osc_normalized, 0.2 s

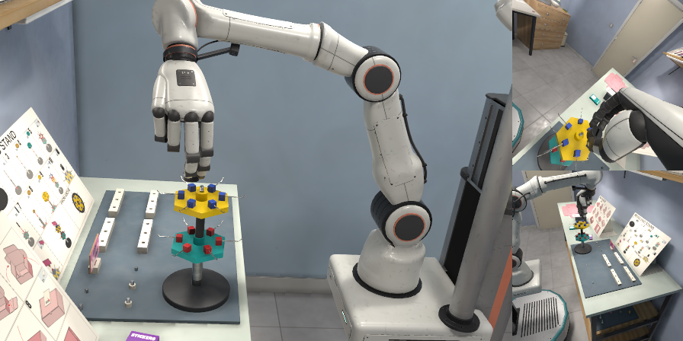R 551 143 303, 0 2 -100, -15 99 2, 20, tips 22 45 176, 34 85 178, 9 89 178, -15 60 80, -31 59 72. Base. Camera 543 1111 721, -11 -91 -40, -99 8 9

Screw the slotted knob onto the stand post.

[0.000, 0.000, 0.000, 0.000, 0.000, 0.000, 0.91, 0.000, 0.000, 0.000, 0.000, 0.000, 0.000, 0.000, 0.000, 0.000, 0.000, 0.000, 0.000, 0.000, 0.000, 0.000, 0.000, 0.000, 0.000]
